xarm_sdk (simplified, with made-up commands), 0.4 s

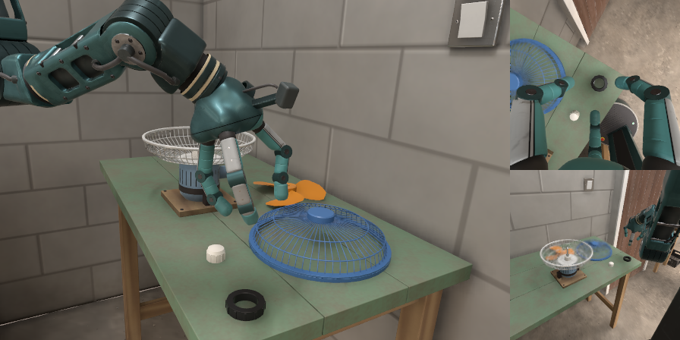R 538 -174 160, 32 -12 -94, -86 -46 -23, 71, tips 0 -44 152, 38 22 152, -38 22 152. Base. Camera 518 -630 336, 5 96 -28, 100 -4 5
arm.set_servo_cartesian([538.2, -173.6, 160.4, -166.3, -14.2, -65.4])
arm.set_gripper_position(411)
arm.move_thumb(0.0, -44.3, 152.4)
arm.move_index(38.0, 21.9, 152.4)
arm.move_middle(-37.9, 21.9, 152.4)
base.move(0.0, 0.0, 0.0)

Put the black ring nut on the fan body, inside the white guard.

arm.set_servo_cartesian([538.9, -174.7, 134.4, -166.3, -14.2, -65.4])
arm.set_gripper_position(413)
arm.move_thumb(0.0, -44.7, 152.8)
arm.move_index(38.1, 21.9, 152.1)
arm.move_middle(-38.4, 21.7, 151.9)
base.move(0.2, 0.0, 0.0)
